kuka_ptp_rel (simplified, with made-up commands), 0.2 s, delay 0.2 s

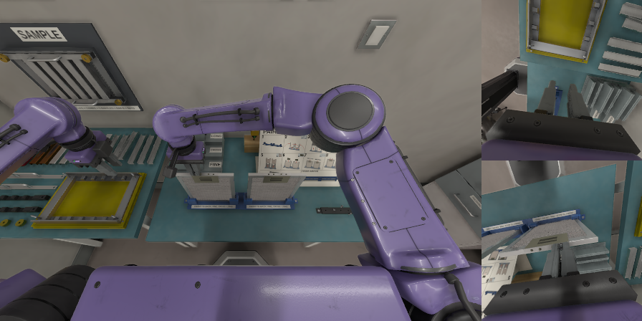R joints 115 -11 72 78 -34 -89 107, 405 155 990, 0 0 -100, 0 100 0, 8. L joints 127 91 63 117 -43 -124 -20, 402 415 1011, 0 0 -100, 100 0 0, 26. Torso joints 746. Base. Head 0 55. Camera 122 1 1451, 57 0 -82, 0 -100 0

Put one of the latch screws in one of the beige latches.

R: PTP_REL {A1 0.00, A2 -0.20, A3 -0.02, A4 -0.17, A5 0.03, A6 -0.04, A7 0.04}
R: GRIP(17.8)
